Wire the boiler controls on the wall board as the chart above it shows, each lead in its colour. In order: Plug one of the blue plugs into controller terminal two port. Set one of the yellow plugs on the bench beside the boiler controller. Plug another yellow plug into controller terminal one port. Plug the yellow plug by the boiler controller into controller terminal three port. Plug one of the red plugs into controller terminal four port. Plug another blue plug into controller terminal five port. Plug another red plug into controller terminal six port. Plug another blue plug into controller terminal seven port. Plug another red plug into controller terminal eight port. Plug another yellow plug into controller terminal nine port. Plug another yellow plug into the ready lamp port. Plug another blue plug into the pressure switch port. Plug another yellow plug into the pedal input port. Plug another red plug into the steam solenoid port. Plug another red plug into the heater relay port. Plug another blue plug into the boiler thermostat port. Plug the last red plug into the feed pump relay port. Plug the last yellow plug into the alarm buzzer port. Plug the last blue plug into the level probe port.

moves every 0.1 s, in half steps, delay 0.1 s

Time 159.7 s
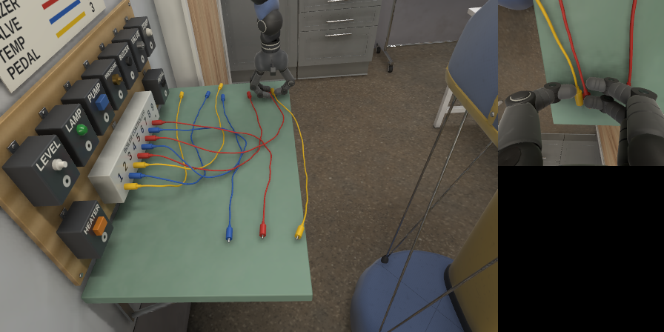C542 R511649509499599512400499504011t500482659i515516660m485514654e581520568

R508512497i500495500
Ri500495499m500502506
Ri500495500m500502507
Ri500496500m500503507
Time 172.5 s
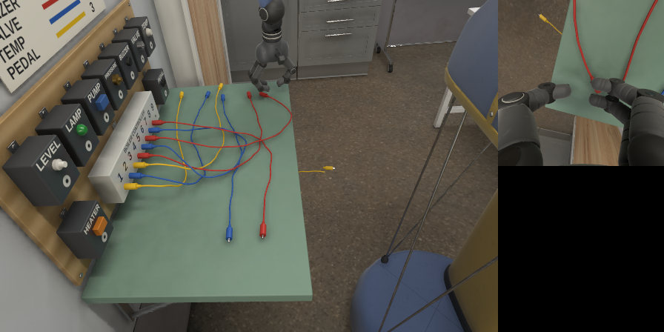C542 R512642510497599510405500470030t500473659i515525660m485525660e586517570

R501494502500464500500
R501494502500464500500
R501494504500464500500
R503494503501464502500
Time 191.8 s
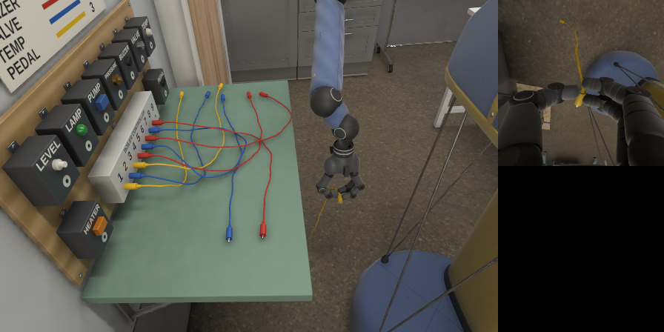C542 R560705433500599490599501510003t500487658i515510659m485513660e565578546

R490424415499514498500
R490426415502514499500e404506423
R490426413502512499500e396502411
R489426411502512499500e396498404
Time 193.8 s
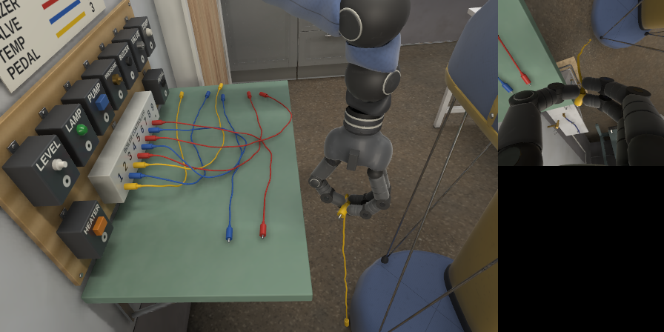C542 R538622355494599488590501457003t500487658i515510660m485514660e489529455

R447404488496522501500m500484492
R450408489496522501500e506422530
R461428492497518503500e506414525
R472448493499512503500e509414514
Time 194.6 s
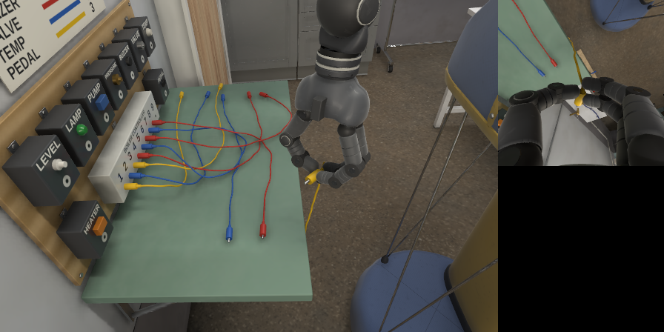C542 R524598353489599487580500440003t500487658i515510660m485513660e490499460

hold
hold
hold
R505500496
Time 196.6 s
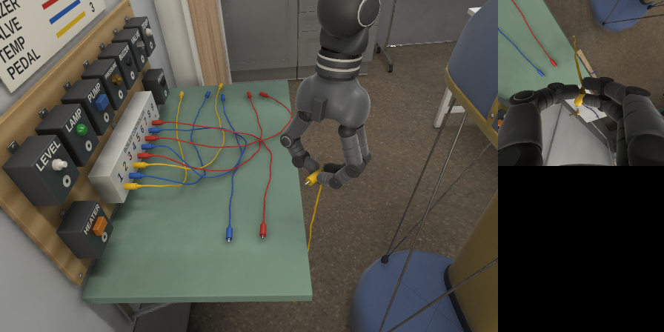C542 R524598353489599487580500440003t500486658i515510660m485514660e490499459

hold
hold
hold
hold
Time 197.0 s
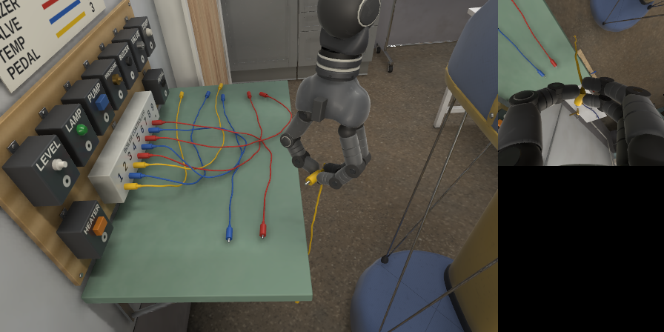C542 R524598353489599487580500440003t500486658i515510660m485514660e490499459

hold
hold
hold
hold
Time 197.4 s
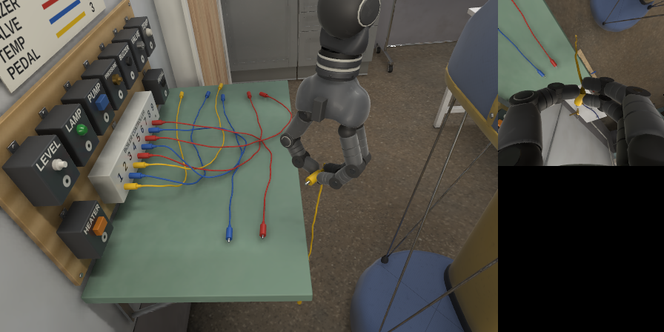C542 R524598353489599487580500440003t500486658i515510660m485514660e490499459

hold
hold
hold
hold
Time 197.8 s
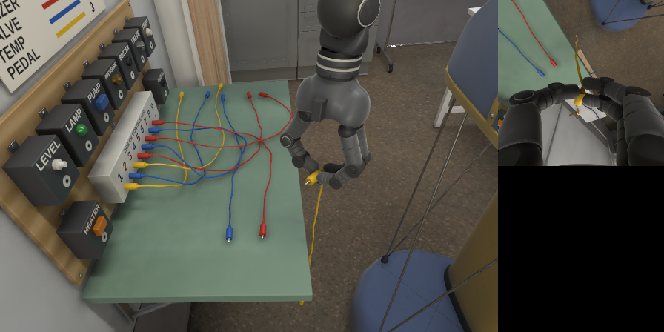C542 R524598353489599487580500440003t500486658i515510660m485514660e490499459

hold
hold
hold
hold
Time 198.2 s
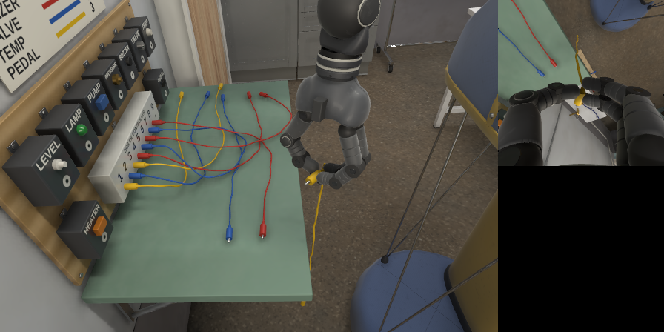C542 R524598353489599487580500440003t500486658i515510660m485514660e490499459

hold
hold
hold
hold
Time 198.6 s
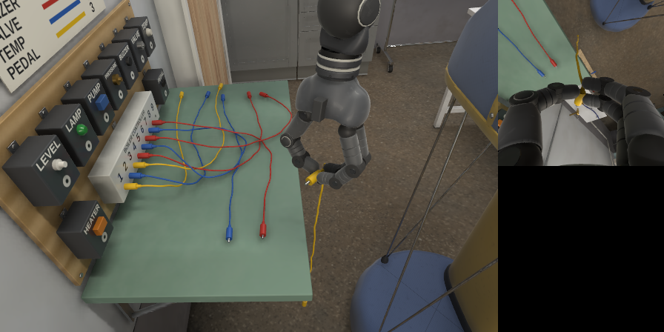C542 R524598353489599487580500440003t500486658i515510660m485514660e490499459

hold
hold
hold
hold
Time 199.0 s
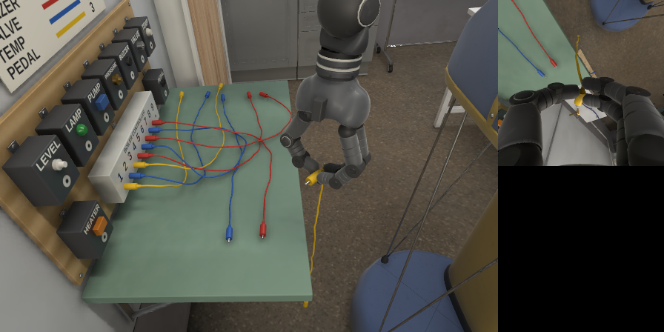C542 R524598353489599487580500440003t500486658i515510660m485514660e490499459

hold
hold
hold
hold
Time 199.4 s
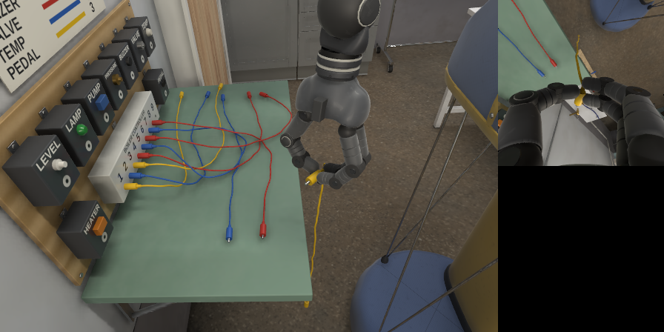C542 R524598353489599487580500440003t500486658i515510660m485514661e490499459

hold
hold
hold
hold
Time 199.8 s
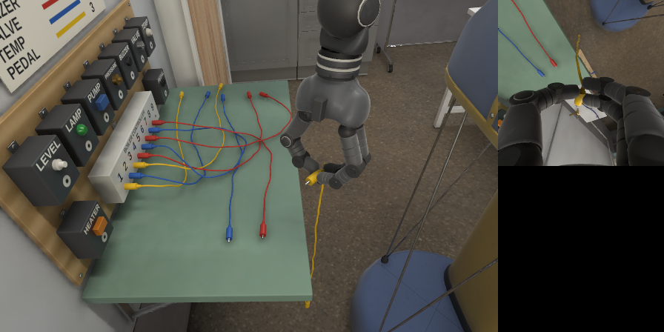C542 R524598353489599487580500440003t500486658i515510660m485514660e490499459

hold
hold
hold
hold
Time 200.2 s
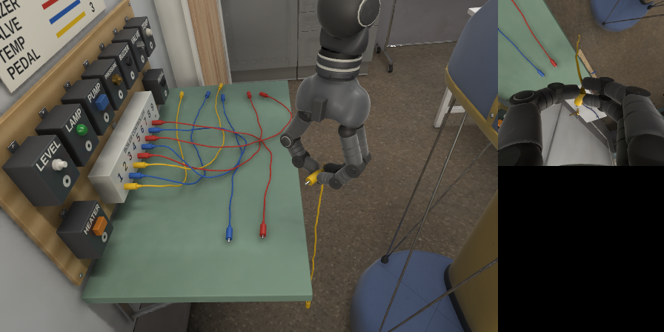C542 R524598353489599487580500440003t500486658i515510660m485514661e490499459

R501486497498500501500e506482511
R501474497498502501500e509456514
R501458497499502503500t500513492i500490494m500487493e513432513
R503448497497502503500m500488494e523406511
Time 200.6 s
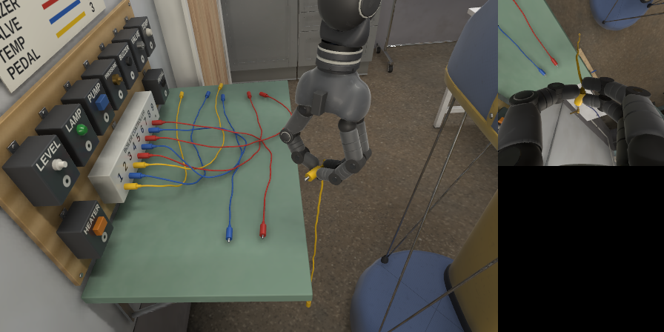C542 R524595353489598486579500439003t500486658i515510660m485514660e491494460

R503434495497504503500e534378512
R503422497497504503500m500487494e544368517
R501406497495504504500t500515491i500489493m500485493e546388531
R501396497495506504500t500513492i500490494m500487493e543414538
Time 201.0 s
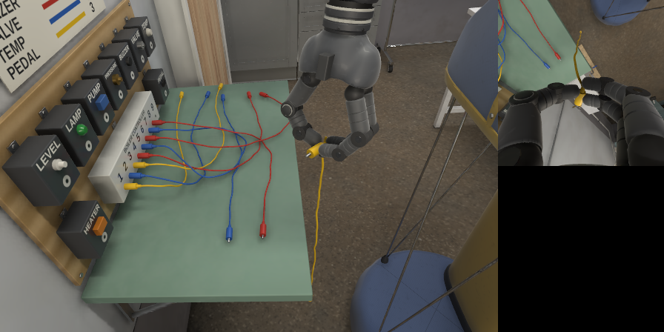C542 R524581352485598484578501437003t500486658i515510660m485513660e497469460

R501390497493506504500t500515491i500489493m500485493e543432538
R501388496493506504500t500517489i500487492m500484491e544434538
R501386496496506506500
R503388495496506506500
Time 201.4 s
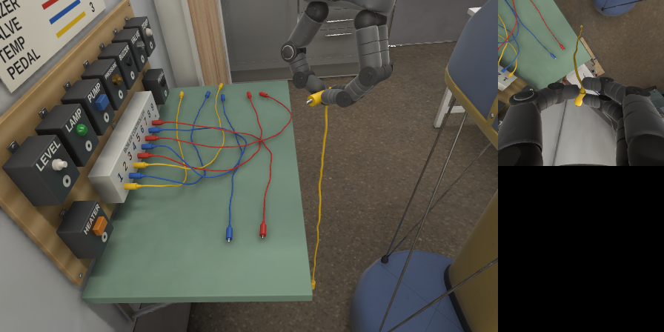C542 R524557352481596480575501434003t500487658i515510660m485513660e507451467

R502386493494506506500
R501386496493506504500e551446538
R501386497495506504500
R501386496494506506500
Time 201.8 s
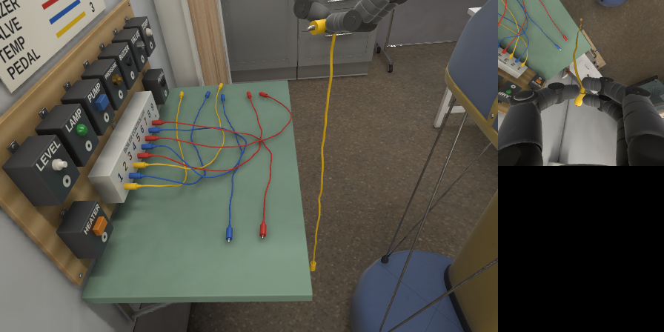C542 R523533352476594476572501430003t500487658i515510660m485513660e517438474

R502388493494506506500
R501388496496506506500e551452525
R501388496496506506500e554452524
R503388495494506506500e552458523
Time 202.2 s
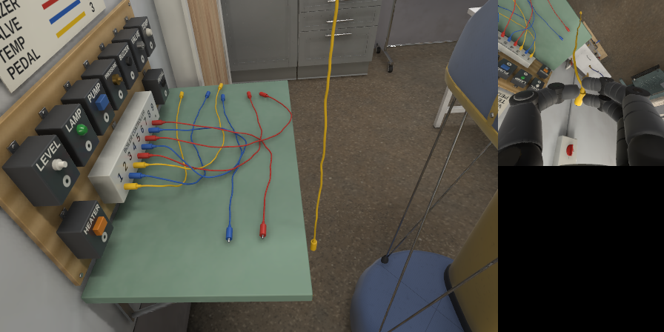C542 R523509351471592474568501427003t500487658i515510660m485513660e528427479

R503386495494506506500e549462519
R496386495494508506500e553460518
R484394495494508506500e572448518
R470400493496506506500e572450518
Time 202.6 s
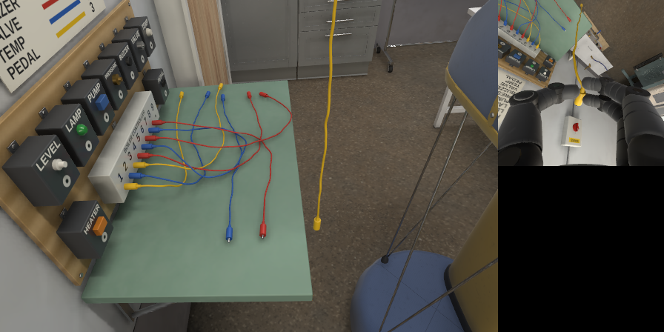C542 R522485351465589471565500424003t500487658i515510660m485513660e540417482

R447414493496504506500e568456513
R422434493496504506500e540474506
R401460495e504496499
R389484495497502503500e475514494
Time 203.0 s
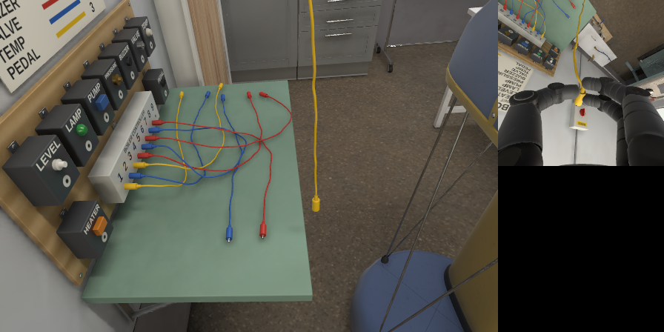C542 R509469350462587470562500422003t500487658i515510660m485513660e553407484

R386504494e465522491
R391512495
R394512493
R394514493
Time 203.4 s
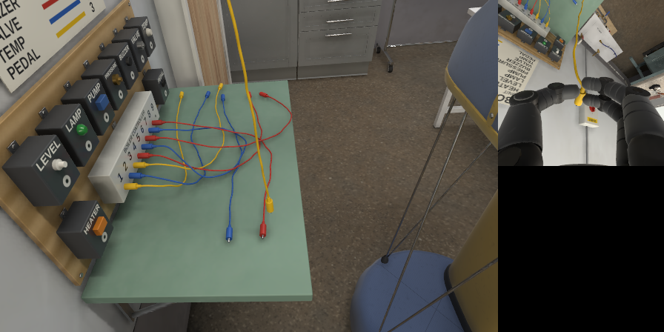C542 R484470350462587469562499421003t500487658i515510660m485513660e547411481

R392518494e461524479
R393524496e463524479
R401536506e458532489
R413554517e455542505
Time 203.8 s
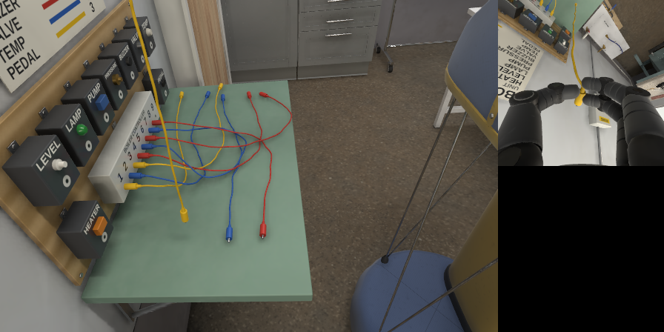C542 R461474350461587469562499421003t500487658i515510660m485513660e539415475

R437574527e460548524
R465586535e467550541
R487586538m500484492e475548546
R501576534t500513492i500490494m500487494e472554548
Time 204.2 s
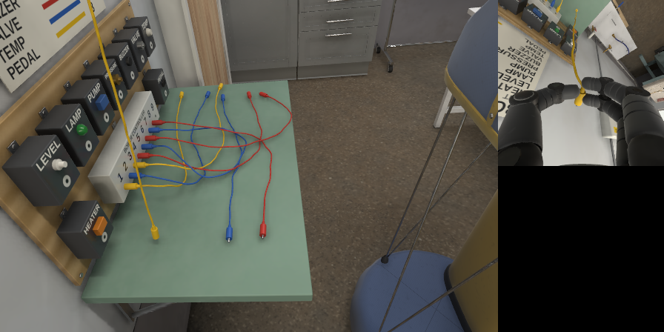C542 R449490357461587469562500421003t500487658i515510660m485513660e532424479

R505562526e472554541
R503552520i500491495
R503540516
R503528509i500491494
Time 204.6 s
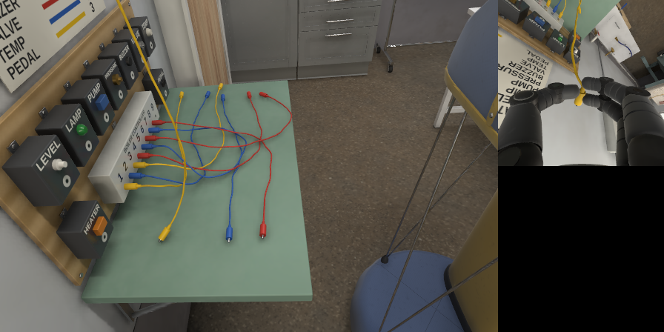C542 R449503363461586469562500421003t500486659i515510660m485513661e527433488

R503512503
hold
hold
R503498497
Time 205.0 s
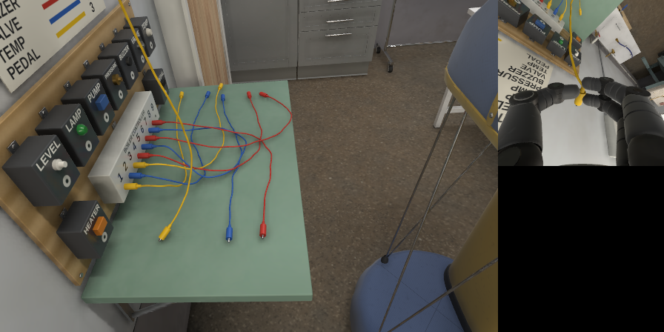C542 R449506364461586469562500421003t500486659i515510660m485513661e526435490

hold
hold
hold
hold
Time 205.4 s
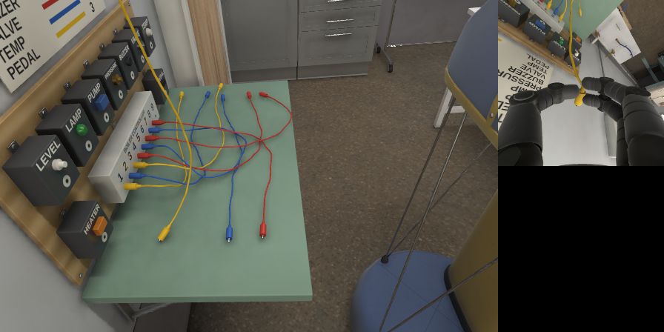C542 R449506364461587469562500421003t500486659i515510660m485513661e526435490

hold
hold
hold
hold
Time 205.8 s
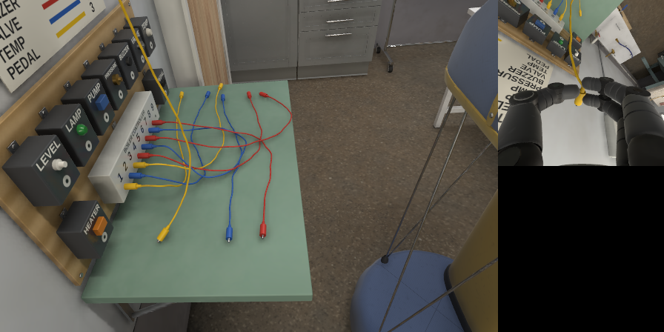C542 R449506364461587469562500421003t500486659i515510660m485513661e526435490

hold
hold
hold
hold
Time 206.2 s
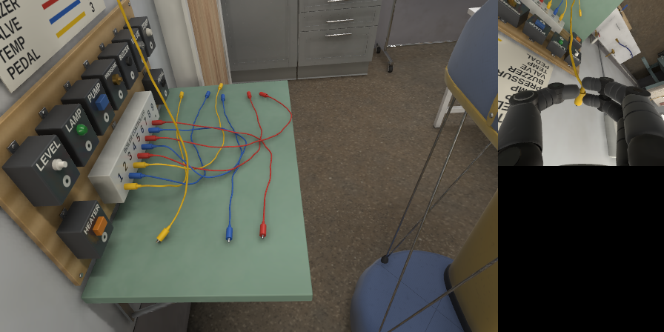C542 R449506364461587469562500421003t500486659i515510660m485513661e526435490

hold
hold
hold
hold
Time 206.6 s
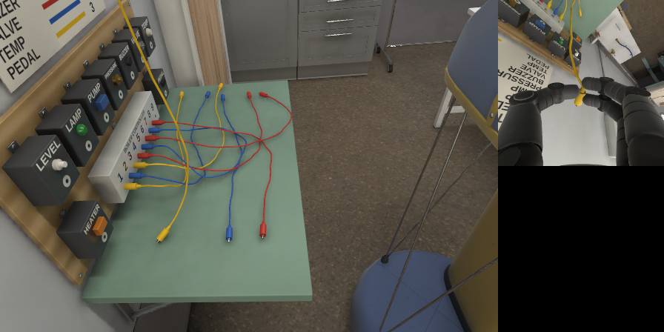C542 R449506364461587469562500421003t500486659i515510660m485513661e526435490

hold
R523500499
R548504499500502500500
R578508499499504498500e515496520
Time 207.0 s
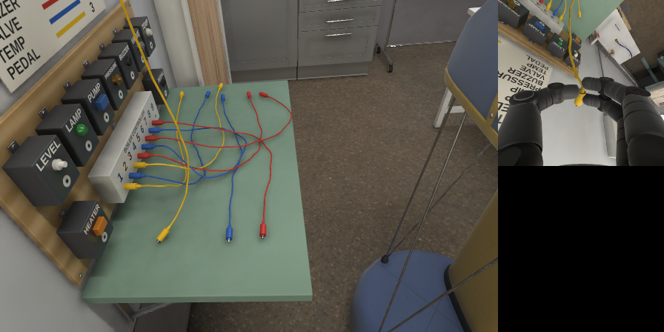C542 R452506364461587469562500421003t500486659i515510660m485513661e527435490

R599512500501504496500e520492523
R611514498501504496500t500514492i500490494e520492523
R614516500500504494500t500515490i500489493m500485492e518496523
R613518502500504494500t500517489i500487492m500484491e518496523
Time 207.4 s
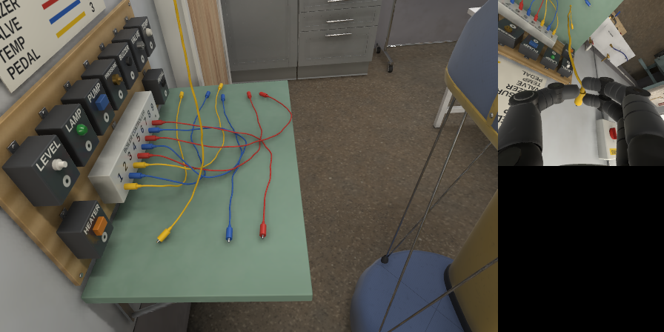C542 R472509364461587470559498419003t500486659i515510660m485513661e531433495

R610524507500504494500m500483491e517498526
R599538524499506492500t500518489e515510539
R582550544499506490500e514526554
R555562564499506490500e513544570
